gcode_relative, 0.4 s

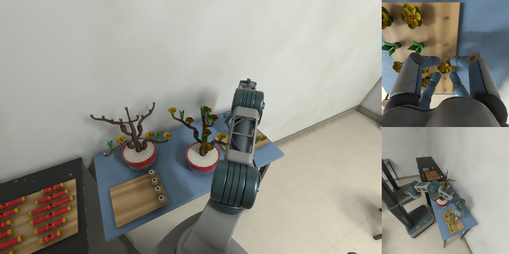R 347 -613 47, 0 0 -100, 46 -89 0, 39, tips 0 -29 158, 29 0 157, 0 29 157, -29 0 158. Base. Head -45 44. Camera -2 105 790, 51 -51 -69, -71 -71 0

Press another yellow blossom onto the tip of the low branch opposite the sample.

G91 G1 X-0.4 Y0.5 Z-4.5 A0.0 B0.0 C0.0 S36.4
M100 (thumb) 0.0 2.5 0.0
M100 (index) -1.9 0.0 0.1
M100 (middle) 0.0 -2.6 0.0
M100 (ring) 2.6 0.0 0.0
